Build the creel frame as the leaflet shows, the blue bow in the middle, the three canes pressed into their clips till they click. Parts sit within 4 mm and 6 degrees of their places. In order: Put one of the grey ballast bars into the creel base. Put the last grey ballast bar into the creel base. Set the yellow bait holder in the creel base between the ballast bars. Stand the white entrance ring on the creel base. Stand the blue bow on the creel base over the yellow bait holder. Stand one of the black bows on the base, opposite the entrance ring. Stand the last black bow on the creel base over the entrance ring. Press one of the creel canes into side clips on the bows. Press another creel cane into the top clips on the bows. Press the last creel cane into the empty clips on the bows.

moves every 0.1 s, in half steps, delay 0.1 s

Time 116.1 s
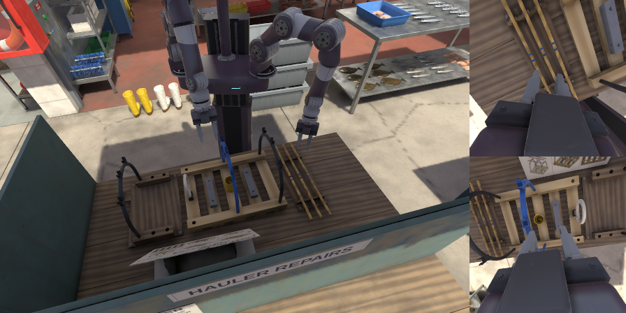C548 R464675425509594467403501476048e449561478 L571719452488594468407500536032e578595471

R445498485
R445498485501500502500e472502491
R447496485
R449500490e469510505 Le496500502
R450496487e467510510 L499496503500500500500
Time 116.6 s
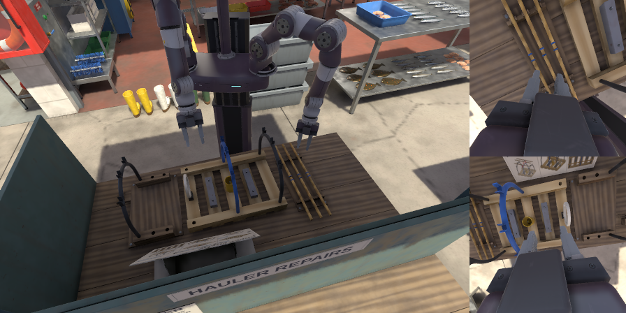C548 R451676422507594466403499477048e442560473 L571719452488594468407500536032e578595471

R440500490e462514508 L497498503
R406492481e443504495
R370496476e425506486
R352504475e419514482
R376508478e434518486
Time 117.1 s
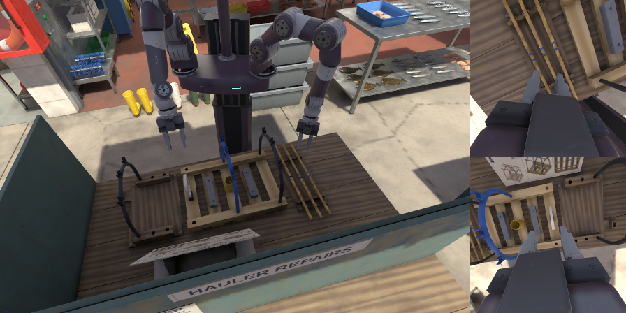C548 R430676416508594466403500477048e430562472 L571719452487594468407500536032e578595472

R395504477e442520489
R397502477499500503500e444522493
R397504477e443526491
R395504477e444530488
R399504476e447530489
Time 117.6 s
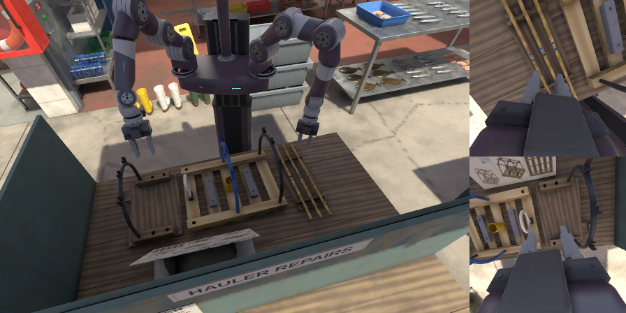C548 R401677409508594466403499477048e413568469 L571719452487594468407500536032e578595472

R410504477e454530490
R433502484e466524493
R459500492e480516496
R483498497e492510497
Re499504498
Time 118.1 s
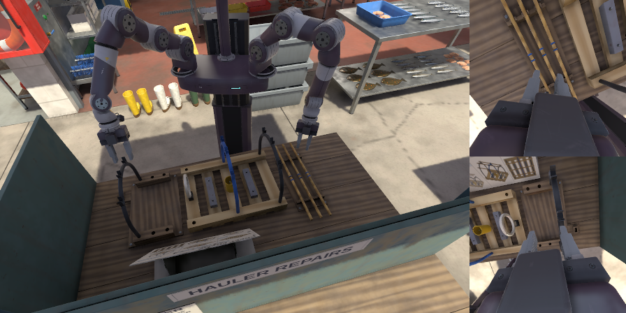C548 R382678405507594466403499477048e402575468 L571719452488594468407500536032e578595472

hold
hold
R499500503
hold
R496504500
R486514489
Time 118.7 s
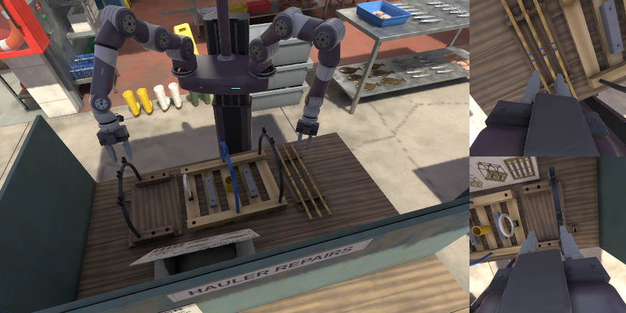C548 R382678404507594466403499477048e401575468 L571719452488594468407500536032e578595472

R477528478
R471544469
R472554467
R484562470
R498558477
